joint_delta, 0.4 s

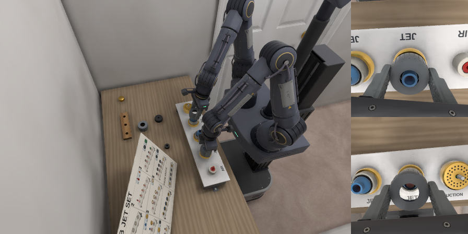R joints -42 25 -11 118 -26 43 49, 378 -57 968, 17 0 -99, 0 -100 0, 56. L joints -64 45 -63 118 28 45 159, 380 132 923, 0 0 -100, 13 99 0, 55. Torso joints 515. Base. Camera 648 570 1812, -16 -59 -79, -97 25 0

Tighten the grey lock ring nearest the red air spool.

R501504498503498493501490 L496510489500517505476490 B500500500
